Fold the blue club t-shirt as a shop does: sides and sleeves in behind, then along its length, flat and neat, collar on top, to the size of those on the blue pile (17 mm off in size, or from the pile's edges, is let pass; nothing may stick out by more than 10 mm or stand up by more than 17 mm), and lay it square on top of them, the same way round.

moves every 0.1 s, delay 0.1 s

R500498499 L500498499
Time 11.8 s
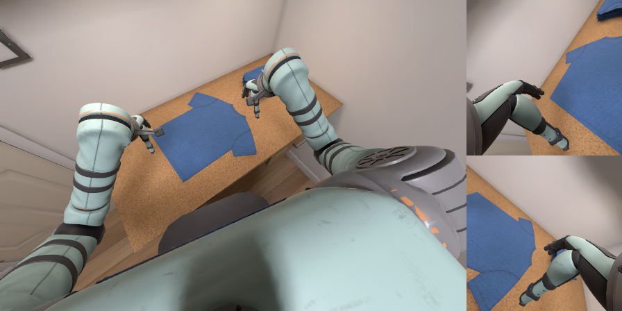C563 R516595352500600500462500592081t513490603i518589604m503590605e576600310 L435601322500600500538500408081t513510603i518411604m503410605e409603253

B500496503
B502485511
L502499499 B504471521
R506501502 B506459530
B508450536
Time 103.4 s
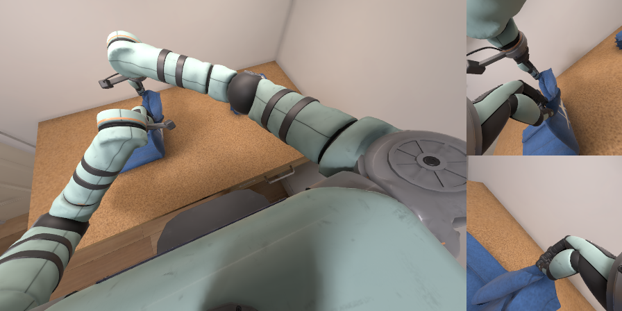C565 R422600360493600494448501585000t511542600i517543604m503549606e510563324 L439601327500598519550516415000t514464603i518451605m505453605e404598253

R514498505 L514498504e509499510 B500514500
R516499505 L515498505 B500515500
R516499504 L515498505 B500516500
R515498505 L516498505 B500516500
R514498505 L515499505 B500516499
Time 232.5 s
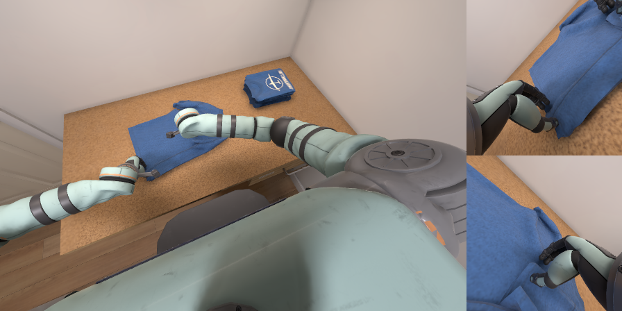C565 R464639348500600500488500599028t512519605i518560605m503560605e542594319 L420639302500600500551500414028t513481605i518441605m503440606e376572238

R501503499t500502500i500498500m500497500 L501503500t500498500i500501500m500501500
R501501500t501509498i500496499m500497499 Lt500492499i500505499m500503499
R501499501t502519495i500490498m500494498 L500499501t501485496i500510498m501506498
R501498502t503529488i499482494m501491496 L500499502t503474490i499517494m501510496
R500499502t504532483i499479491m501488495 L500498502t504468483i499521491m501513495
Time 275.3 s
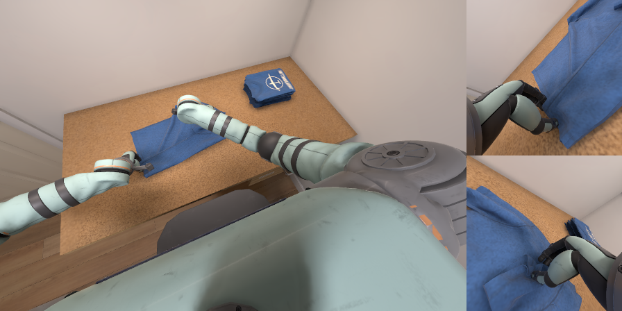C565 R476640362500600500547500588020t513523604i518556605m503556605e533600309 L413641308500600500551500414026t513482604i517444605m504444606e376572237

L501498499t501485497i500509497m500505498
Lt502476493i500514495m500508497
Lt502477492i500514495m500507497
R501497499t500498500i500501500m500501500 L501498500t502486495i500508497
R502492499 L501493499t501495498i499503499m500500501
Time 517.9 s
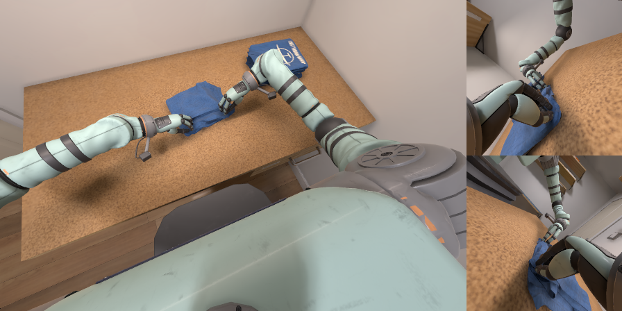C570 R501618341465591479421459454000t512535604i518545605m503546605e579595309 L468618322539589523423546455001t513467604i518454605m503453605e384572251

Lt501490496i500507498
Lm500503499
Lt502495498i500506498
Lt502498499i499504498m500501500
R501500500 Lt502500501i499502499m500500501
Lt501501501i499501500m500499501
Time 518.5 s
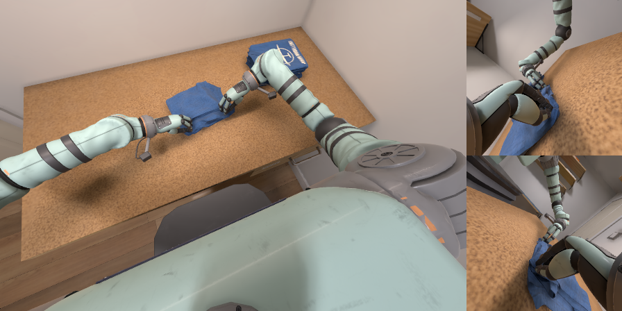C570 R501618341465591479421459454000t512535604i518545605m503546605e580595309 L468618321539589523423546455000t512462602i518457605m504457604e385572251

Lt501502501i500501500
hold
Lt501502501
Lt501503501i500501500
hold
hold
hold
hold
hold
Lt500503501
hold
hold
Lm500499501
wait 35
R500498499 L501499500
R500497499 L501498500500500501500
R500495500501500499500 L501496499
R500493500 L501494499499500501500
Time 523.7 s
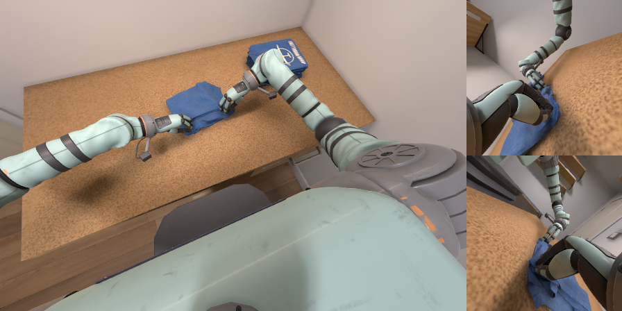C570 R501618341465591479421459454000t512535604i518545605m503546605e580594309 L468618322539589523423545455000t512464603i518456605m504456605e385572251

R499491499501500499500 L500491500499500502500
R499490500501500498500 L500489501499500502500e498485508
R498488501501500498500 L500488501499500502500
R497487502501500498500t500497500i500503500m500502500 L499487502499500503500
R496487503502500497500 L498487504498500503500
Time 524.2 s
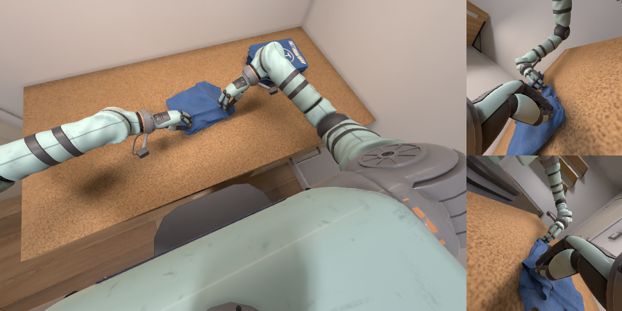C570 R500613342468593481420463453000t512534604i518544605m503546605e580592311 L468614322536591522422542454000t512466604i518456605m504455605e383565254

R496490503502500497500m500501500 L498489504498500503500t501502501i500497500m500498500
R498494501
Lm500498500
hold
R499498500 L500498499
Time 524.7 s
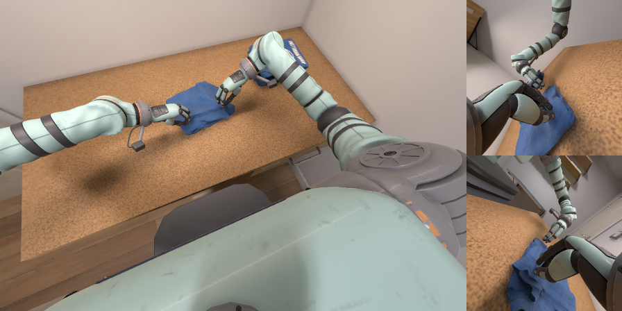C570 R499609343471594483419467452003t512531604i518547605m503547605e579589314 L467610324532593519420538453002t513468605i518454605m504454605e383560256

R498498501 L499497501
R497497502501500499500 L498497503500500501500
R495495504 L497496505499500501500
R493494507501500498500 L496495508499500502500
R491494509501500498500 L494494510499500502500
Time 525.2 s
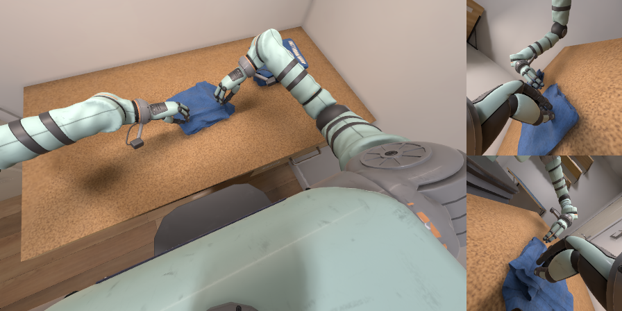C570 R498609345472595484418468452003t512531604i518547605m503547605e578588316 L466609325532593519420537453003t513468605i518453605m504453605e384559257

R489493511502500498500 L492494513499500502500
R488493512502500497500 L492494514498500503500
R488493513502500497500 L492494515498500503500
R488494513502500498500 L491496515499500503500
R487496513502500498500 L491497515499499504500
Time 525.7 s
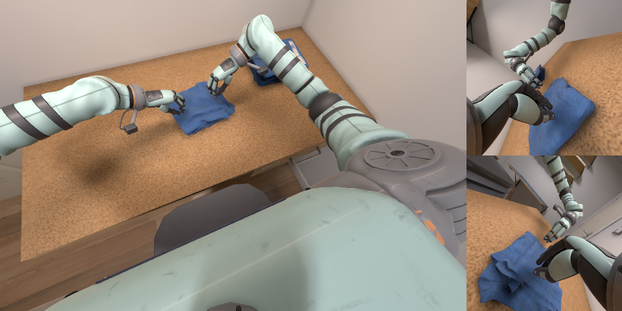C570 R492606352477596486417473451003t512531604i518547605m503547605e570583322 L461607333527595516418531452003t513468605i518453605m504453605e386558261

R487496514502500497500 L491497515498499504500
R488497514502500497500 L491498515498500503500
R487499513502500497500 L491499516499500503500
R487499514503500497500 L491500515499500503500
R488500514503500497500 L491501514498500503500
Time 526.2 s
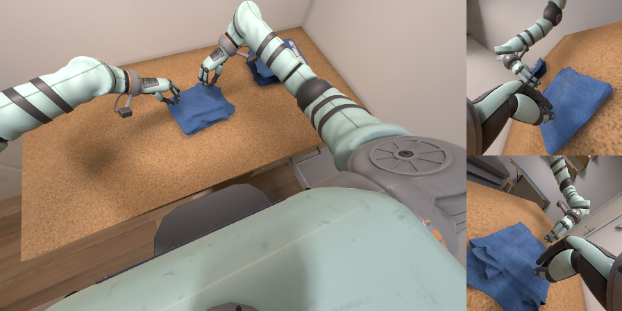C570 R485605360482598489416479450003t512531604i518547605m503547605e559578327 L456607342521597512417525450003t513468605i518453605m504453605e390557266

R489501513502500498500 L491501514498499503500
R490501511502501498500 L493501512499500503500
R492501509502501498500 L495501510500500503500
R494501507501500498500 L496501507500500502500
R496500504 L497501504
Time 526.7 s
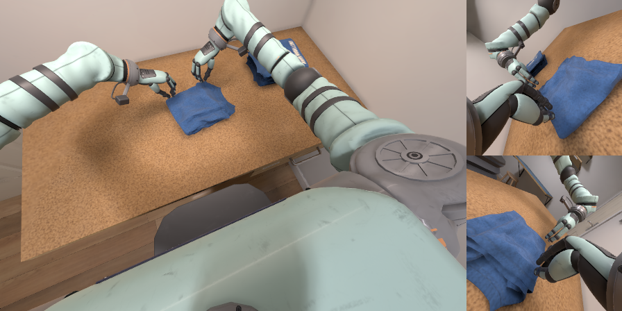C570 R479607368487599492415484450003t512531604i518547605m503547605e549573329 L451608350516598510416519450003t513468605i518453605m504453605e395557270

R498499502 L498500502499499501500
R499500500501500500500 L499500501
R500501499 L500501500
R500503498 L500503499
R500505498 L500506498
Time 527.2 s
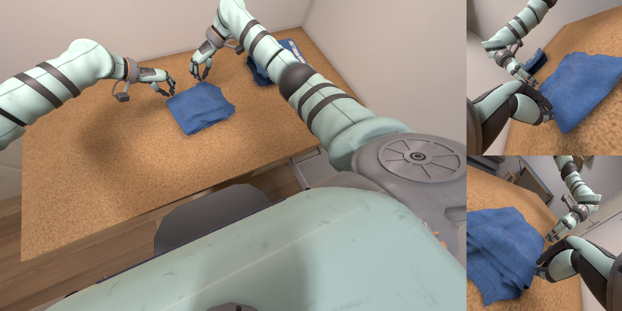C570 R478608370488599493415486449003t512531604i518547605m503547605e545571330 L450609352515598508416517449003t513468605i518453605m504453605e396558272

R500507498 L501508498
R501508498 L501508499e504504502
R501509499 L501508499
R500509499 L501508499
R500508498 L500508498
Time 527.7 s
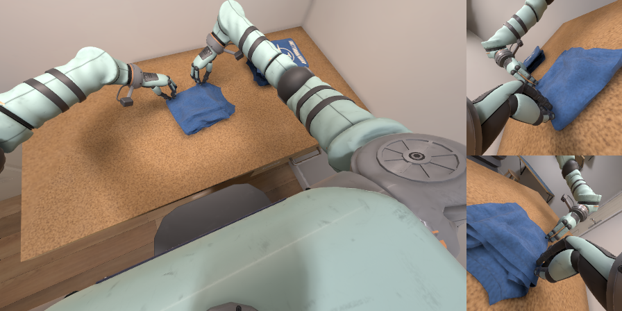C570 R477613369488599492415486449003t512531604i518547605m503547605e545573329 L450614351515598508416517449003t513468605i518453605m504453605e397560272

R500507498 L500507498
R500505498 L500505499
R500503498 L500504499t500501500
hold
Rt501500500 Lt500502500
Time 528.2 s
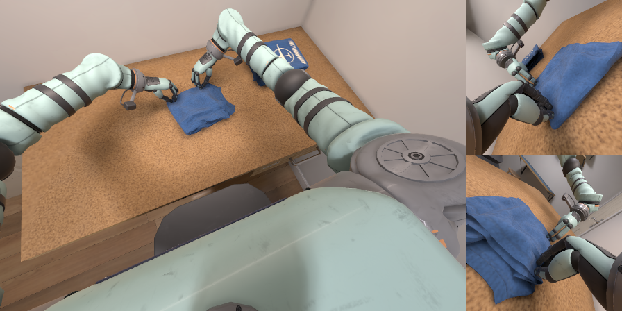C570 R477617369488599493415486449003t512531604i518547605m503547605e543574328 L450618352515598509416517449001t513467604i518453605m504453605e398562272

hold
Lt500503500
hold
Lt500503501
L501502499t500504501
Li499500500
Lt500504502
R501499499t501500501i500500501
R502499500
R503499500i500499500
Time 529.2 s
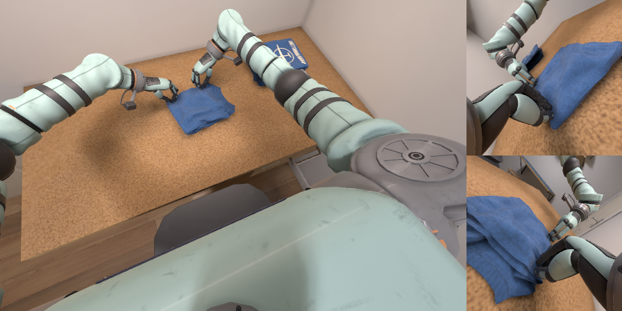C570 R477617370488599493415486449003t513531605i518547606m503547605e543574328 L450618352515598509416517449002t513467604i517453605m504453605e398562272

R503499500 Lt500505501
R504499501 Li501500500
R504499501
R504499501t500499500
R504500501
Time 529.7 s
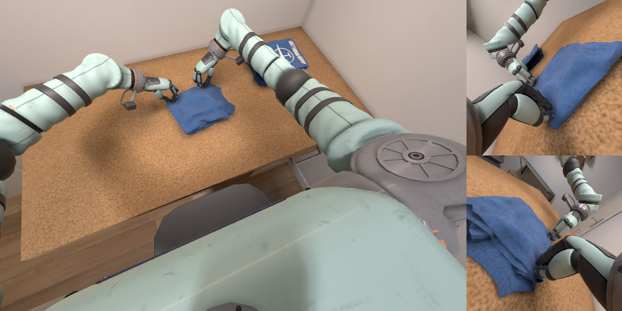C570 R479617370488599493415486449002t513533605i518547606m503547605e544574329 L450618352515598509416517449002t513467604i518453605m504453605e398562272

R504499501 Lt500505502
R504499500t499498500i500501500 Lt500506502
R504499500t499497500
hold
R502499500
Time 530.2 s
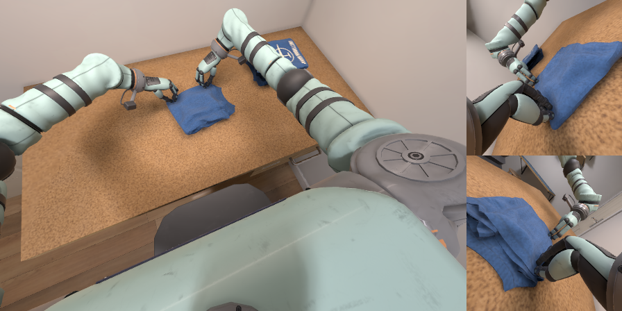C570 R481617371488599493415486449002t513532604i518548606m503547605e545574329 L450617352515598509416517449002t513468605i518453605m504453605e398562272

hold
Lt500506501
Rt500498501
Ri500499499
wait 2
Lt500507501
L500502499i499500500
R500494499 L500497499
R500488499i500500501 L500491499
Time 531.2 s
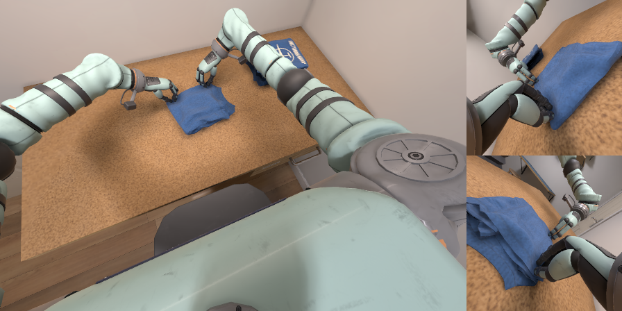C570 R481617371488599493415486449003t513531605i518547605m503547605e545574329 L450618352515598509416517449002t513468604i518453605m504453605e398562272

R501485499 L500487499t500505502
R501484498t500501499 L501485498i501500500
R500484497t500501500 L501484498t500496500
R500485498t500501500 L501485498t500495499
R501491499 L501490498t500495499i500499500
